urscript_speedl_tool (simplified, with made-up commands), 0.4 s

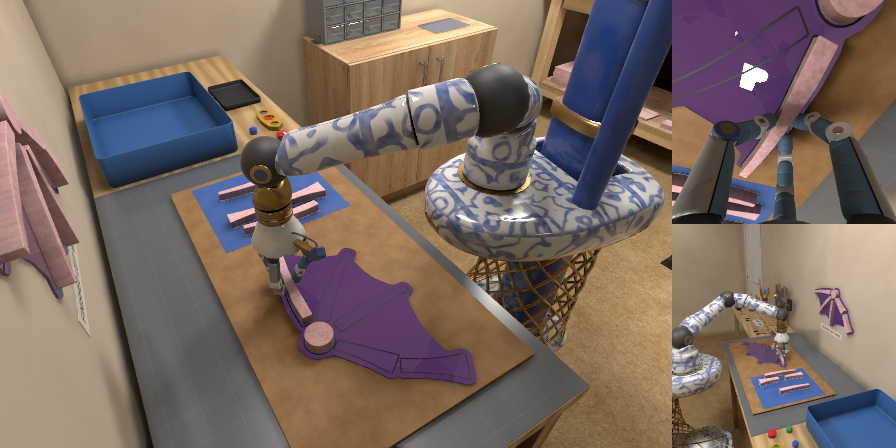R -114 590 542, 1 100 -1, -93 0 -36, 19, tips 0 -18 147, 15 10 147, -13 10 146. Camera 624, -2 65 76, 100 4 0

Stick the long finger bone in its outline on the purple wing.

speedl(in_tool([0.000, 0.001, -0.015, -0.07, 0.01, 0.00]), a=5)
rq_move(197)
set_thumb([0.000, -0.045, 0.009])
set_index([0.023, 0.025, 0.005])
set_middle([-0.020, 0.026, 0.005])
